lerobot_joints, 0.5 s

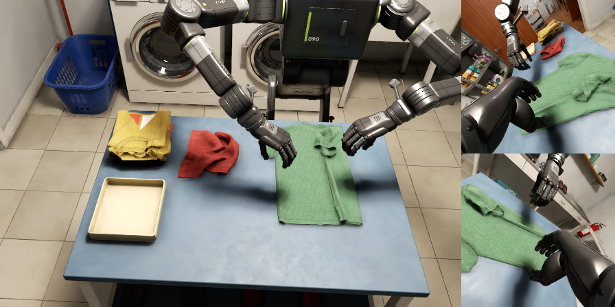R joints 114 48 -128 95 -38 36 117, 496 -167 124, 8 9 -99, 23 97 11, 43, tips 15 18 124, 21 76 126, 4 76 125, -12 77 122, -28 78 109. L joints 68 43 -64 105 93 -61 -26, 448 70 134, 3 -14 -99, -18 97 -14, 44, tips 15 -17 124, 21 -76 126, 4 -76 125, -12 -77 121, -28 -79 110. Torso joints 287. Base. Camera 1345 -282 1034, -69 -1 -73, -4 100 2
{"right_j1.pos": 114.0, "right_j2.pos": 48.0, "right_j3.pos": -128.0, "right_j4.pos": 95.5, "right_j5.pos": -37.6, "right_j6.pos": 35.9, "right_j7.pos": 116.6, "right_grip.pos": 45, "right_thumb_x.pos": 15.0, "right_thumb_y.pos": 17.6, "right_thumb_z.pos": 124.4, "right_index_x.pos": 20.8, "right_index_y.pos": 75.8, "right_index_z.pos": 125.6, "right_middle_x.pos": 4.1, "right_middle_y.pos": 75.9, "right_middle_z.pos": 125.1, "right_ring_x.pos": -12.1, "right_ring_y.pos": 76.7, "right_ring_z.pos": 122.1, "right_little_x.pos": -27.7, "right_little_y.pos": 78.4, "right_little_z.pos": 109.5, "left_j1.pos": 68.2, "left_j2.pos": 43.5, "left_j3.pos": -63.7, "left_j4.pos": 105.2, "left_j5.pos": 93.3, "left_j6.pos": -61.4, "left_j7.pos": -26.2, "left_grip.pos": 45, "left_thumb_x.pos": 15.2, "left_thumb_y.pos": -17.4, "left_thumb_z.pos": 124.0, "left_index_x.pos": 20.7, "left_index_y.pos": -76.0, "left_index_z.pos": 125.6, "left_middle_x.pos": 3.9, "left_middle_y.pos": -76.0, "left_middle_z.pos": 125.2, "left_ring_x.pos": -12.1, "left_ring_y.pos": -76.6, "left_ring_z.pos": 121.4, "left_little_x.pos": -27.8, "left_little_y.pos": -79.0, "left_little_z.pos": 109.5, "t1.pos": 287.0, "forward.pos": 0.0, "left.pos": 0.0, "turn_left.pos": 0.0}

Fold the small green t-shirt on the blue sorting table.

{"right_j1.pos": 107.3, "right_j2.pos": 36.7, "right_j3.pos": -125.0, "right_j4.pos": 77.9, "right_j5.pos": -37.1, "right_j6.pos": 37.7, "right_j7.pos": 114.1, "right_grip.pos": 45, "right_thumb_x.pos": 15.1, "right_thumb_y.pos": 17.3, "right_thumb_z.pos": 124.4, "right_index_x.pos": 20.8, "right_index_y.pos": 75.8, "right_index_z.pos": 125.6, "right_middle_x.pos": 4.1, "right_middle_y.pos": 76.3, "right_middle_z.pos": 125.1, "right_ring_x.pos": -12.1, "right_ring_y.pos": 76.7, "right_ring_z.pos": 122.0, "right_little_x.pos": -27.6, "right_little_y.pos": 78.9, "right_little_z.pos": 109.4, "left_j1.pos": 64.8, "left_j2.pos": 47.3, "left_j3.pos": -63.3, "left_j4.pos": 117.6, "left_j5.pos": 91.4, "left_j6.pos": -58.8, "left_j7.pos": -19.5, "left_grip.pos": 45, "left_thumb_x.pos": 15.3, "left_thumb_y.pos": -17.3, "left_thumb_z.pos": 124.0, "left_index_x.pos": 20.7, "left_index_y.pos": -76.0, "left_index_z.pos": 125.5, "left_middle_x.pos": 4.0, "left_middle_y.pos": -76.0, "left_middle_z.pos": 125.1, "left_ring_x.pos": -12.1, "left_ring_y.pos": -76.6, "left_ring_z.pos": 121.3, "left_little_x.pos": -27.7, "left_little_y.pos": -79.2, "left_little_z.pos": 109.5, "t1.pos": 287.1, "forward.pos": -0.2, "left.pos": -0.1, "turn_left.pos": 0.0}
